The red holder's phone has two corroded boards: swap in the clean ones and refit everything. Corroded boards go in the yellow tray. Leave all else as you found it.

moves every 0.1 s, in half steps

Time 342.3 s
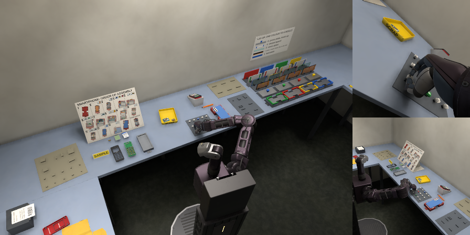C546 R541857562490599509462488592002t515528591i516547591m506538554r492535548l482535544e618795524

R500506500501506504500
R499506498
R499506498501502502500
R499504498
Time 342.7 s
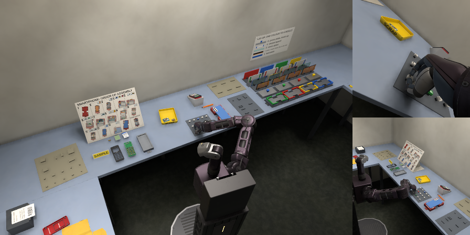C546 R542859562489599510465486593002t515528591i516547591m506538554r492535548l482535544e618796525

R499504498
R499504498
hold
Rt499504498
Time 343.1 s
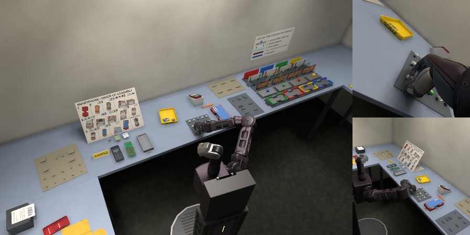C546 R542859562489599510465486593002t515528591i516547591m506538554r492535548l482535544e618797525

hold
hold
hold
Rt500503499i501496499
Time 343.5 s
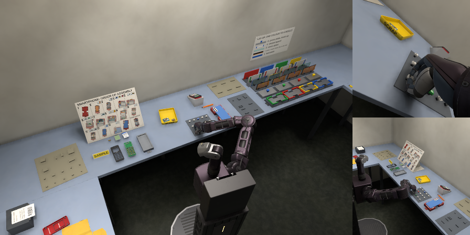C546 R542859562489599510465486593002t514528591i516547591m506538554r492535548l482535544e618797525

Rt500501500i500499500
Rt500499500i500501500
Rt500496500i499503500
Rt500494500i499505500
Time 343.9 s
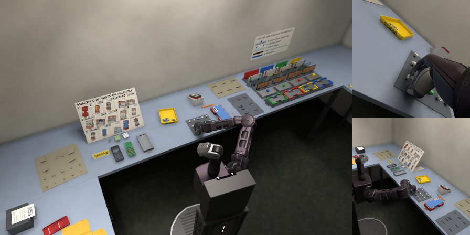C546 R542859562489599510465486593005t514525591i515548592m506538554r492535548l482535544e618797525

Rt500493501i499510500m500499504r500499503l500500501
Rt500497500i499508500m500499506r500499504l501498503
Rt501500500m500499506r500499503
Ri500501500m500500504l500499502
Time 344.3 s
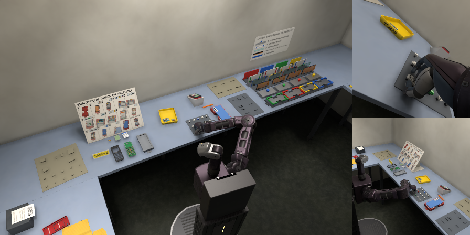C546 R542859562489599510465486593012t514522591i514557592m506536560r492534552l482533547e618797525

Rm500500503r500500502l500500501
Rl500500501
Rl500500501
R497498499r500500502l500500501
R497496499l500500501
R499494498l500500501
R499492498l500500501
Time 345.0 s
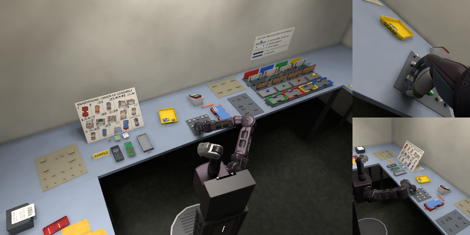C546 R541859562489599510465486593012t514522591i514557592m506536562r492534555l482533548e618797525

R499490498l500500501
R499488498l500500501
R499486498
R499486498499502498500
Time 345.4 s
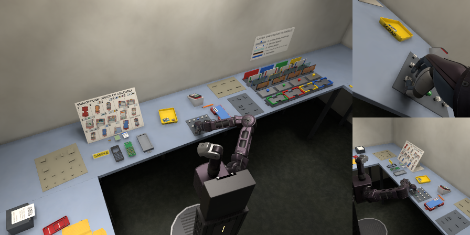C546 R542857562489599510465486593012t514522591i514557592m506536562r492534555l482533550e619796524

R502490499499504498500
R504494500497508497500
R504496500496510495500
R504496500493514494500
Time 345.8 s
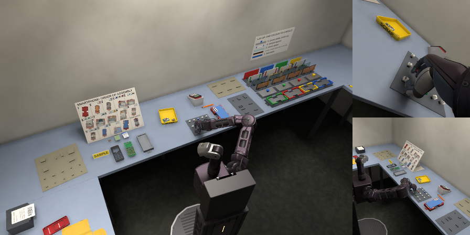C546 R543856562491599509469489594012t514522591i514557592m506536562r492534555l482533550e618794524

R507496502493516492500
R510498503491516493500
R510498503491518493500
R509498501493516492500
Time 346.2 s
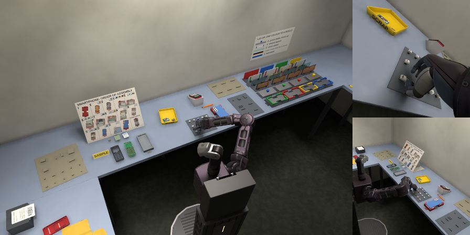C546 R545855563497600503480496598012t514522591i514557592m506536562r492534555l482533550e615792524

R506498500495512493500e487486499
R504498500496508495500
R502498499497506499500
hold
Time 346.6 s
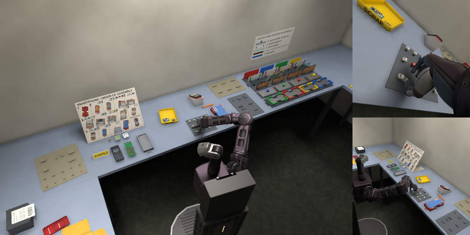C546 R546855563500600500486500599012t514522591i514557592m506536562r492534555l482533550e613790524

R499500498
hold
hold
R499504498499502498500
R499512498499506498500
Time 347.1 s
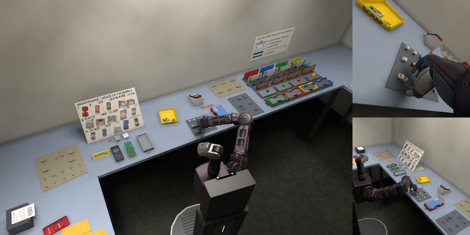C546 R546856563500600500488500599012t514522591i514557592m506536562r492534555l482533550e613791524

R497516499
R497518499500504500500
R499516498
R499514498
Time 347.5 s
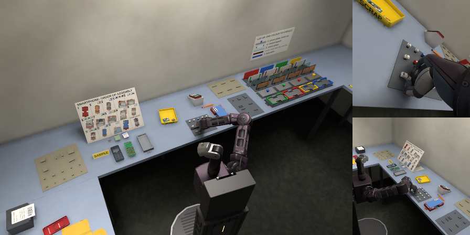C546 R546859563500600500490500600012t514522591i514557592m506536562r492534555l482533550e611792526

R499512498
R499510498
R499508498
R499506498
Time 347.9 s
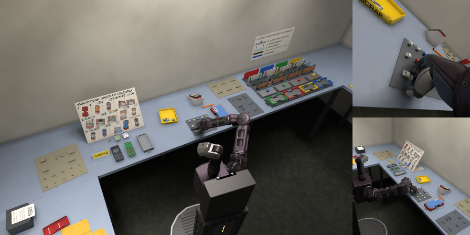C546 R546862563500600500490500600012t514522591i514557592m506536562r492534555l482533550e611793526

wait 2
Rt500503500i500497501
Rt500505500i500495501
Ri500495500
Ri501495500
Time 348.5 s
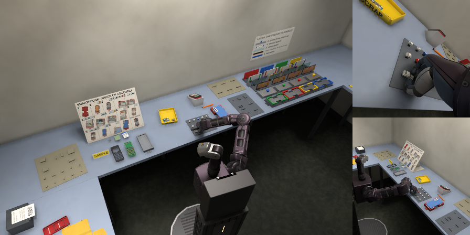C546 R546862563500600500490500600006t514526591i515553592m506536562r492534555l482533550e611794526

R499502496i501495500
Rt500501500i501495500
Rt500496500i500495500
Ri500495500
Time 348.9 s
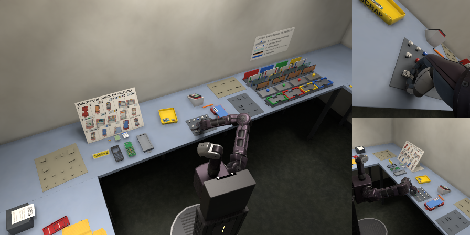C546 R546862563500600500490500600003t514527591i515549592m506536562r492534555l482533550e611794526

Rt500501499i500499499
Rt500505498i500498498m500500498r500500499l501500499
Rt501506498i501498498m500500497r500500497l501500498
hold
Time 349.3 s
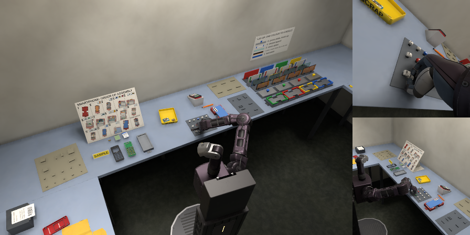C546 R546862563500600500490500600002t515527590i516547591m506537561r492534554l482533549e611794526

Ri500497499m500500497l500500498
Rt500503499m500500497r499500498l500500498
Ri500496499r499500498
Rt500504499m500500497r500500498l500500498
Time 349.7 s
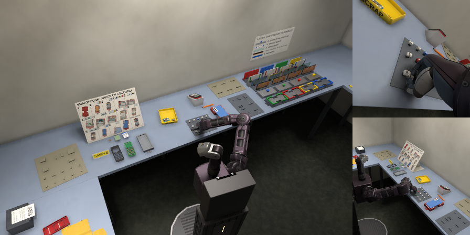C546 R546862563500600500490500600002t515527590i516547591m506537557r492534551l482533546e611794526

hold
Rr500501498l500501498
hold
R499496498
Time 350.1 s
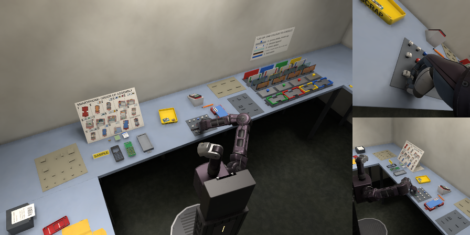C546 R546862563500600500490500600002t515528590i515547591m506537555r492535549l482534544e611794526

R499494498
R497490499
R497488499
R500484500
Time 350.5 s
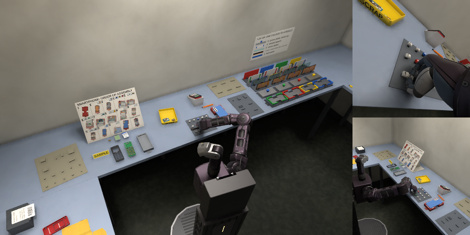C546 R546860563500600500490500600001t515528590i515547592m506537555r492535549l482534544e611793526

R503484501503500501500
R506486504504500500500
R510490505506500500500
R513492506509500501500
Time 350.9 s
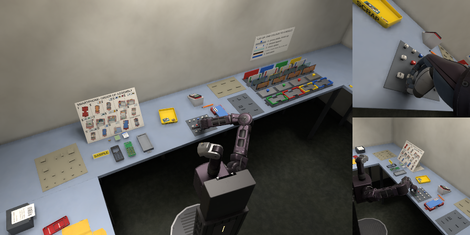C546 R548858564500600503490497599001t515528590i515547592m506537555r492535549l482534544e613792525

R513494506509500501500
R509494505e509496494
R503496503504500500500e502494495
hold
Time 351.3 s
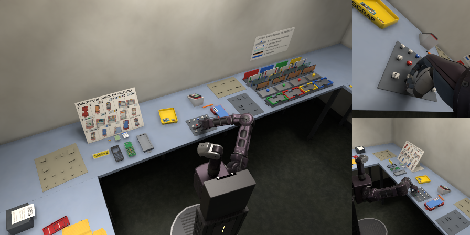C546 R549857566499600507490493599001t515528590i515547592m506537555r492535549l482534544e615792524

hold
Ri501495497m500501499r500501499
hold
hold
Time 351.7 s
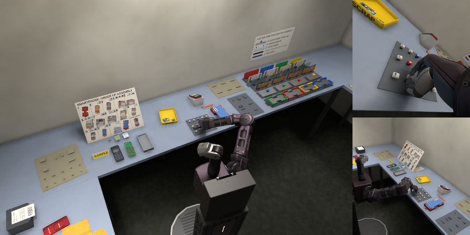C546 R549857566499600507490493599002t515528590i516547591m506537554r492536548l482534544e615792524

R501500497
R501502497501500502500
R501504497502500506500
R501506497505500507500
